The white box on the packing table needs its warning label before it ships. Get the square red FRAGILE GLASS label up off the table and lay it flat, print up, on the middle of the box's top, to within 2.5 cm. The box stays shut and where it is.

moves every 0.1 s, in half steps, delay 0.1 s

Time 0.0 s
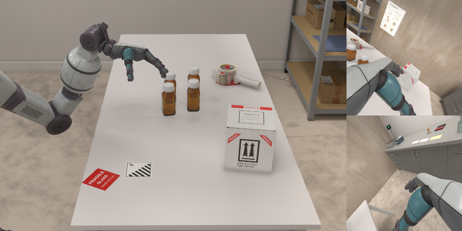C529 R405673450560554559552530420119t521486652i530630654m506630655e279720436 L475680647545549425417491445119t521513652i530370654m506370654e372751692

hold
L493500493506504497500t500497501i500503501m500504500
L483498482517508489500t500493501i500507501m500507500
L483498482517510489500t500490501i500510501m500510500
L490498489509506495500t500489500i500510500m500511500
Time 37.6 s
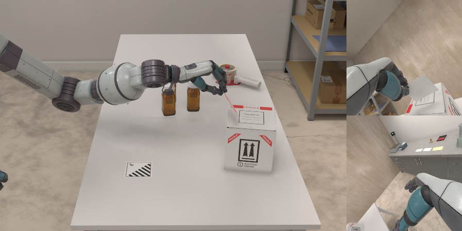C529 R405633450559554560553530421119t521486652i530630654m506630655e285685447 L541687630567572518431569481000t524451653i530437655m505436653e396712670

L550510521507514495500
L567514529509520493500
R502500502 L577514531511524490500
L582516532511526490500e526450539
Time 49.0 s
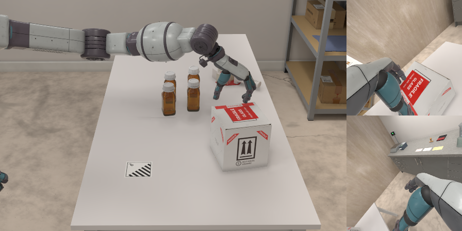C529 R405633450559554560553530421119t521486652i530630654m506630655e285686447 L554700640503599511401502510084t517508653i530402655m505404654e424664681

L461508496491498483500e451550536
L463510495493496483500e449564524
L459512494493496479500e441588511
L447514494490494473500e422608507
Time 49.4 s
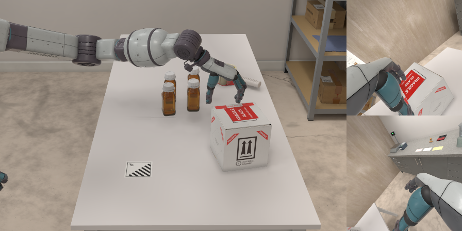C529 R405633450559554560553530421119t521486652i530630654m506630655e285686447 L547701639516598506402516507084t517508653i530402655m505404654e414674690

L433522496489492467500e404614510
L423530497493492465500e392612508
L419540496495492464500
L416552492499490464500
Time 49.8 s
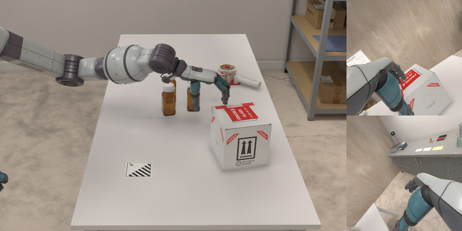C529 R405633450559554560553531421119t521486652i530630654m506630655e285686447 L534706639539592501408539501084t517508653i530402655m505404654e395696692

L424568493499490468500
L449580495502492471500
L477580497501496480500
L499572496502498488500
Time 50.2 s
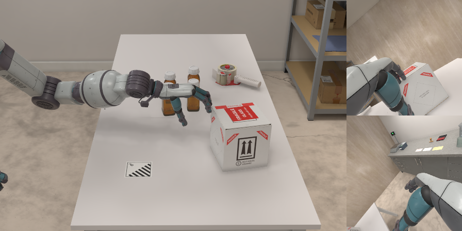C529 R405633450559554560553530421119t521486652i530630654m506630655e285686447 L521719638558582504418558495084t517508653i530401655m505404654e371718685

L508550499501500492500
L506526499
hold
hold
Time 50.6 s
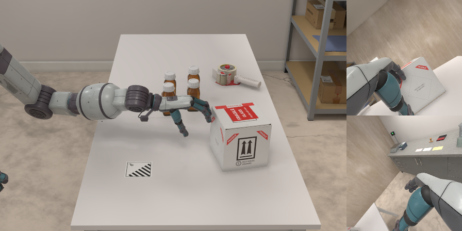C529 R405634450559554560553530421119t521486652i530630654m506630655e285686447 L523727638561579504421562495084t517508653i530401655m505404654e365725679

hold
hold
hold
L502500500
L502500502
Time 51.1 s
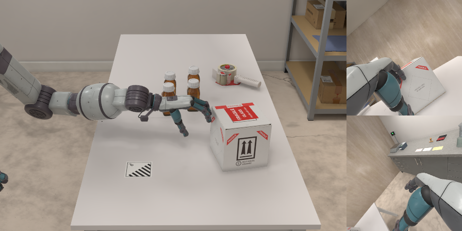C529 R405634450559554560553530421119t521486652i530630654m506630655e285686447 L522727638561579504421561495084t517508653i530401655m505404654e365725679

hold
hold
hold
L505500503500502500500
L509498509500506500500
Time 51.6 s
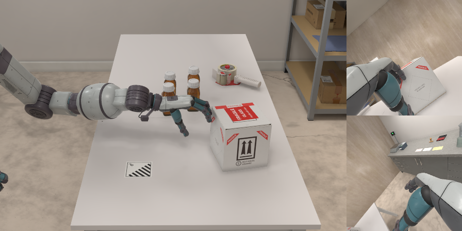C529 R405634450559554560553530421119t521486652i530630654m506630655e285686447 L523727638561579504421561495084t517508653i530401655m505404654e365725679

L512498514500510500500
L515500516500514500500
L519500517500514500500
L519500517498516500500
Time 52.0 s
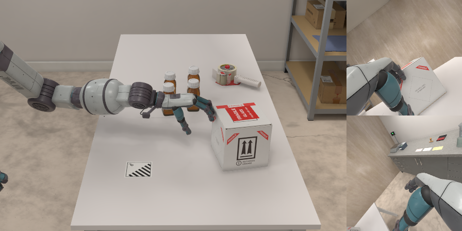C529 R405633450559554560553530421119t521486652i530630654m506630655e285686447 L526727641562579500421562502084t517508653i530401655m505404654e367720685

L520500515498516500500
L521500517500516498500
L520502515500516498500
L520502515500516500500
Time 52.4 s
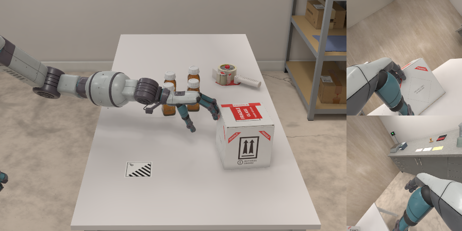C529 R405633450559554560553530421119t521486652i530630654m506630655e285686447 L529727644562578494422562509084t517508653i530401655m505404654e371711695

L522500513500516500500
L522500513498516500500
L520504513498514500500
L522502513500514498500
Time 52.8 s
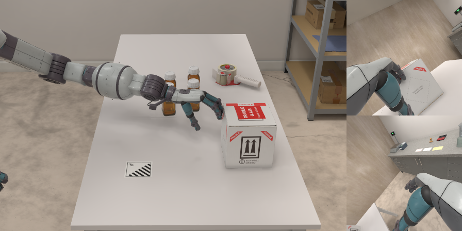C529 R405633450559554560553530421119t521486652i530630654m506630655e285686447 L534727647561578486424563518084t517508653i530401655m505404654e376699704

L522502511500514498500
L522502513500514500500
L522500511498514500500
L520500509500512500500
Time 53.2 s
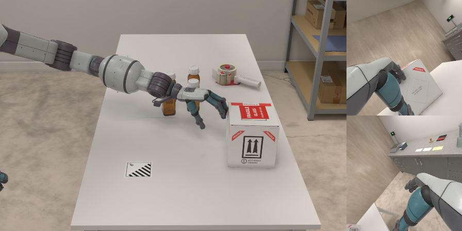C529 R405633450559554560553530421119t521486652i530630654m506630655e285686447 L539727649560577480427564525084t517508653i530401655m505404654e383687709

L515500508500510500500
L511502506500508500500
L507500505
hold
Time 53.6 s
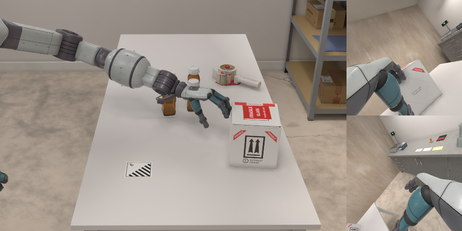C529 R405633450559554560553530421119t521486652i530630654m506630655e285686447 L542727650559577475429564530084t517508653i530401655m505404654e389676712

hold
hold
L486490500500498500500t505490500i499485500m501484501
L474478502500494500500t505494500i499481500m501472499
L467460499500488502500t504500500i500483500m500476499
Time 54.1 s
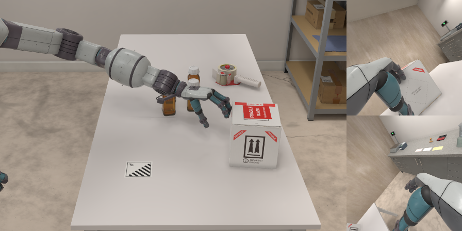C529 R405634450559554560553531421119t521486652i530630654m506630655e285686447 L541726651559577475429564529085t518505653i530398655m505401655e388676712

L475444496500484502500t501508500i500490500m500485499
L500438488500480502500t500510500i500490500m500491501
L529444479503478504500t500509499m500493501
L550460470503480504500i500494499m500495500e544530453
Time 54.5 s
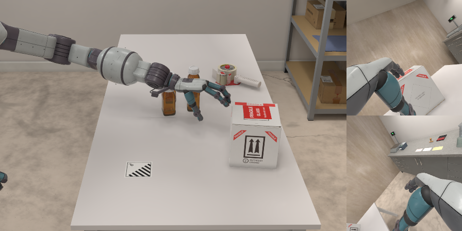C529 R404633450559554560553530421119t521486652i530630654m506630655e285686447 L537717650561577482426563522112t521508653i530377655m506374654e381683712

L557480463500484502500i500497499e553526446
L559502461500488500500t500501500
L557514461500490500500
L551524464502492500500
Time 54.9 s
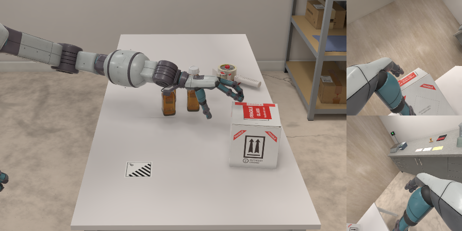C529 R405633450559554560553530421119t521486652i530630654m506630655e285686447 L548712643560579489422561513119t521514652i530372654m506369655e391689702

L546524467502494500500
L536520470500496498500
L527512478500496498500
L514508488
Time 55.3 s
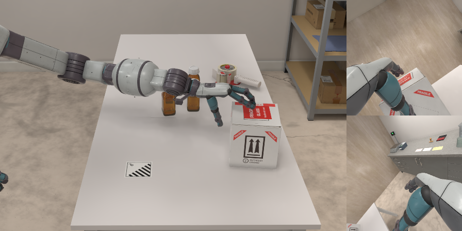C529 R405634450559554560552530421119t521486652i530630654m506630655e285686447 L557716637561579492421561510119t521514652i530372654m506369655e399694690

hold
hold
L500500500
hold
